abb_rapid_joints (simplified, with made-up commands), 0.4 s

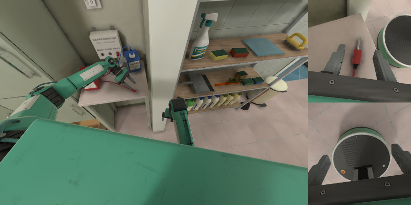R joints 1 -8 -24 109 -7 -113 22, 420 -55 880, 0 0 -100, 0 -100 0, 110. L joints 48 46 -58 75 -75 76 -85, 615 268 954, -11 -65 -75, -99 17 0, 50. Torso joints 800. Base. Camera 122 15 1575, 51 9 -85, 18 -98 0
T_ROB_R: MoveAbsJ [0.8,-7.7,-24.4,109.0,-7.3,-112.7,21.8], v10, fine, tool0;
T_ROB_R: g_MoveTo 110.0;
T_ROB_L: MoveAbsJ [47.8,46.1,-58.1,75.1,-75.3,75.6,-85.4], v10, fine, tool0;
T_ROB_L: g_MoveTo 50.4;
Set_torso [799.6];
Set_base [0.0,0.0,0.0];

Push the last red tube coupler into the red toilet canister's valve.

T_ROB_L: MoveAbsJ [46.3,43.8,-58.9,71.2,-76.3,74.4,-89.2], v100, fine, tool0;
T_ROB_L: g_MoveTo 35.4;
Set_base [-0.1,0.0,0.0];
